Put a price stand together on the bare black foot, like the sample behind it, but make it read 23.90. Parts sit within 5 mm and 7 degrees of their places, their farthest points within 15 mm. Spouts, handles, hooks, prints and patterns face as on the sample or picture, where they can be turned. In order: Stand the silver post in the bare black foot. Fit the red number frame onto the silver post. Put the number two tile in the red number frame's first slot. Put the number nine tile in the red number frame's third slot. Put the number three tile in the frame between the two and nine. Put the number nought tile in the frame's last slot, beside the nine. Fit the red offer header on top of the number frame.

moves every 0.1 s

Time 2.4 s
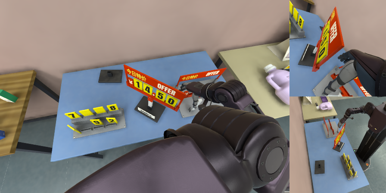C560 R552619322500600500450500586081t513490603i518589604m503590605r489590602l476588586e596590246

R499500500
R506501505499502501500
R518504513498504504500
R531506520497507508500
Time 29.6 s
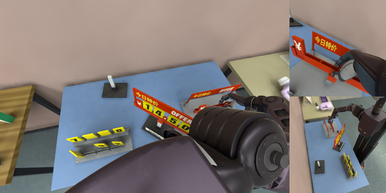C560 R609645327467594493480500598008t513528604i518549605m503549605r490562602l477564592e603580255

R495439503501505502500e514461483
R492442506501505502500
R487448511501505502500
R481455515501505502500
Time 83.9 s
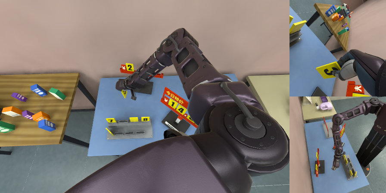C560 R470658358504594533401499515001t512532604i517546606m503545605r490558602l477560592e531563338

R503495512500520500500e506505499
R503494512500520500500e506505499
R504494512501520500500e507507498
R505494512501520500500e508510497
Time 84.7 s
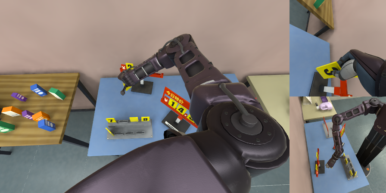C560 R474653369520595525425499566001t512532604i517546606m504545605r490558602l477560592e534568337

R505493513501520501500e494499500
R507493513500520500500
R507492513500520500500
R507491513500520500500
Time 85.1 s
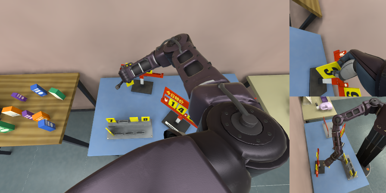C560 R477651374526595518447498585001t512532604i517546606m504545605r490558602l477560592e532567337

R507492513500520500500
R508491514500520500500
R509491514500520500500
R510489515501520500500
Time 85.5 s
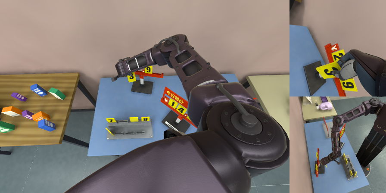C560 R481647380530595510473499596001t512532604i517546606m503545605r490558602l477560592e529567337

R510489516501520500500e489496500
R511488517500520500500e487493501
R512487518500520500500e489494500
R514486518500518500500e491496501
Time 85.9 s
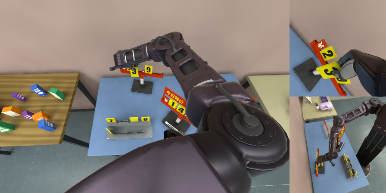C560 R486643388531595501501498600001t512532604i517546606m504545605r490558602l477560592e525566337

R515487517500515500500
R513488514500509500500
R509491511
R504494506501501499500
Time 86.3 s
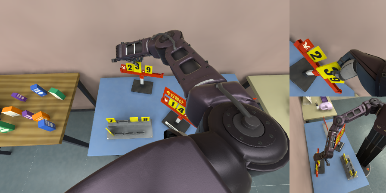C560 R491639393531595497512499599001t512532604i517546606m504545605r490558602l477560592e524564337

R501497501
hold
hold
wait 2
R500503503502499501500
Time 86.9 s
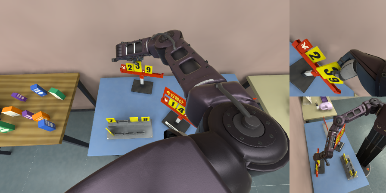C560 R491638394531595498513498599001t512532604i517546606m504545605r490558602l477560592e524564337

R500508507504498501500
R500511509505497501500
R501512507505497501500
R501511504504498500500
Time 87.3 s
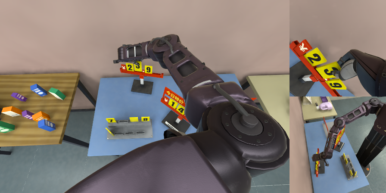C560 R491643398530595504510493599001t512532604i517546606m504545605r490558602l477560592e523567336

R500510500502499500500
R499509499
R500508499
R500508499501499500500
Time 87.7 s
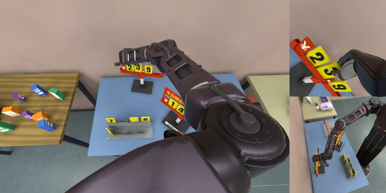C560 R491647398530595506509491599001t512532604i517546606m504545605r490558602l477560592e521571334

R500508499
R500507498
R500505498
hold
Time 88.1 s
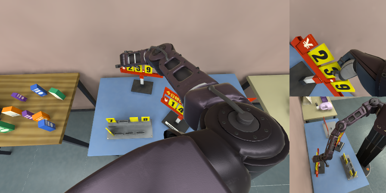C560 R491650398530595507508490599001t512532604i517546606m503545605r490558602l477560592e520573333

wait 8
Rt499501500i500499500m500500501
Rt500501500i500499500m500499500
Rt500498500i500502500m500502500r500502500l500502500
Rt500497499i500504499m500504499r500505500l500505500
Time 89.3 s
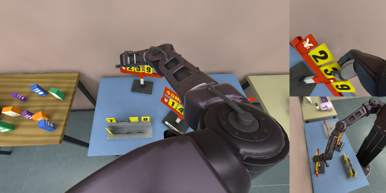C560 R491650398530595507508490599004t512530604i517547606m503546605r490559602l477560592e520573333

Rt500490500i500515500m500512500r500510500l500508500
Rt500489500i500511499r500505500l500505500
Rt500494500m500507500r500499500l500499500
Ri500500499r500494500l500494500
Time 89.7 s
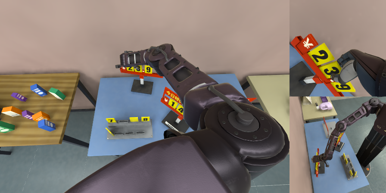C560 R491650398530595507508490599025t512521604i517559605m503558605r489565602l477566592e520573333

Rt500500501i500499500r500493500l500494500
hold
hold
R500484498
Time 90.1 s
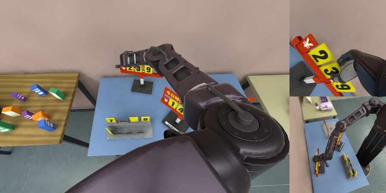C560 R491650398530595507508490599025t512520605i517558605m503558605r490559602l476561592e520573333

R500469498500499500500
R499465494500494500500e523471513
R498470489500489500500e525472511
R497480482500485499500
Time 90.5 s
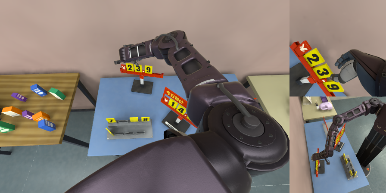C560 R491638396529595510500490599025t512521605i517558605m503558605r490558602l476561592e528563338

R495490476500483499500
R495498475501481499500
R495501475501480499500
R496503477500480499500
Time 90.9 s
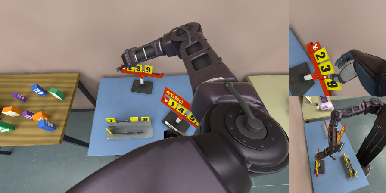C560 R489636388527595518474489596025t512521605i517558605m503558605r490558602l476561592e538559339

R496503478500481499500
R496503480500481499500e513496500
R496504480501481499500e514496499
R497504481501480499500e513498499
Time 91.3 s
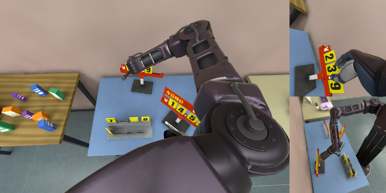C560 R487638380522594526449489585025t512521605i517558605m503558605r490558602l476561592e544558339

R497504481500481499500
R497504482500481499500
R497504483500481499500
R498505483501480499500
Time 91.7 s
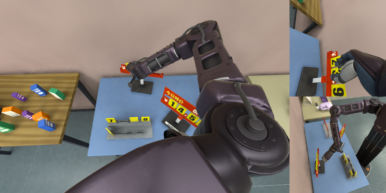C560 R486640373516594531427489568025t512521605i517558605m503558605r490558602l476561592e549558338

R497505483501480499500e515505496
R498505484501481499500e514505496
R498504484500481499500e511502497
R497504485500481499500
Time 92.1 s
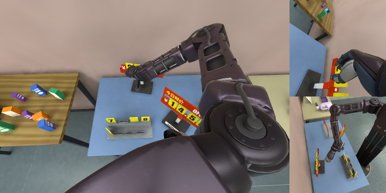C560 R485642367508593536411490545025t512521605i517558605m503558605r490558602l476560592e554559337

R497504485500480499500
R497505485500480500500
R498504484501481500500
R498504485501481499500
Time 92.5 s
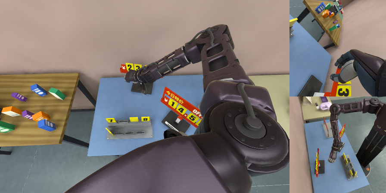C560 R484644361498593538402491519025t512521605i517558605m503558605r490558602l476561592e557559336

R498504485501481499500
R497504486500480499500
R497504485500480499500
R497504485501480499500
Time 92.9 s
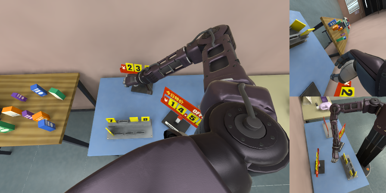C560 R483645355489592537401492491025t512521605i517558605m503558605r490558602l476560592e557559336

R497504485501481499500
R497504486501481499500
R497504486500481499500
R497505485500480499500
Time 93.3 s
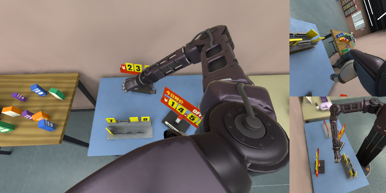C560 R482647350481592534407494464025t512521605i517558605m503558605r490558602l476560592e556560336

R497505485500481499500
R497505485501481499500
R498505485501481499500e495505500
R498505485501480499500e494506500
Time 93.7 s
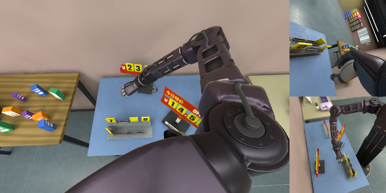C560 R481650344473592528420495440025t512521605i517558605m503558605r490558602l476561592e553561337

R498505484501480499500e492505501
R497505484501480499500e491504501
R497506484500481498500
R497506484500481498500
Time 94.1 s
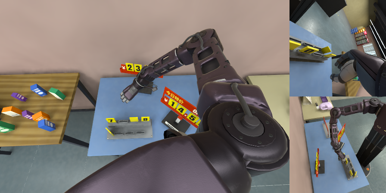C560 R480652338468592521440497420025t512521605i517558605m503558605r490558602l476560592e549563337

R498506483501481499500
R498507482501481499500
R499508482501481499500
R499508481500480499500
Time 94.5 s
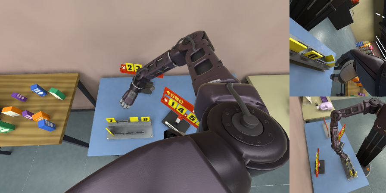C560 R479655331465593513461498408025t512521605i517558605m503558605r490558602l476561592e544565337

R499509481500480499500
R499511479501480499500
R500512478501481499500
R503514479501483499500
